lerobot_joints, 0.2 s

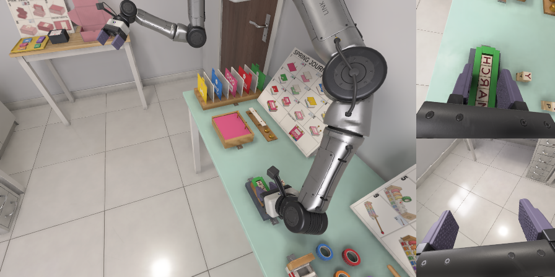R joints -6 1 23 121 48 -74 135, 445 -296 1081, 76 42 -50, 48 -88 -1, 94. L joints -1 59 -46 46 132 -79 26, 177 540 847, -13 -78 -61, -99 16 0, 39. Torso joints 572. Base. Camera 487 732 1431, -32 -61 -73, -88 47 -1
{"right_j1.pos": -6.0, "right_j2.pos": 1.2, "right_j3.pos": 23.2, "right_j4.pos": 120.8, "right_j5.pos": 47.7, "right_j6.pos": -73.5, "right_j7.pos": 134.5, "right_grip.pos": 100, "left_j1.pos": -1.1, "left_j2.pos": 58.9, "left_j3.pos": -46.3, "left_j4.pos": 46.4, "left_j5.pos": 132.0, "left_j6.pos": -79.2, "left_j7.pos": 25.8, "left_grip.pos": 41, "t1.pos": 572.2, "forward.pos": 0.0, "left.pos": 0.0, "turn_left.pos": 0.0}

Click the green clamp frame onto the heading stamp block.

{"right_j1.pos": -6.0, "right_j2.pos": 1.2, "right_j3.pos": 23.2, "right_j4.pos": 120.8, "right_j5.pos": 47.7, "right_j6.pos": -73.5, "right_j7.pos": 134.5, "right_grip.pos": 100, "left_j1.pos": -1.4, "left_j2.pos": 59.0, "left_j3.pos": -46.3, "left_j4.pos": 47.1, "left_j5.pos": 131.9, "left_j6.pos": -78.1, "left_j7.pos": 26.1, "left_grip.pos": 0, "t1.pos": 572.2, "forward.pos": 0.0, "left.pos": 0.0, "turn_left.pos": 0.0}
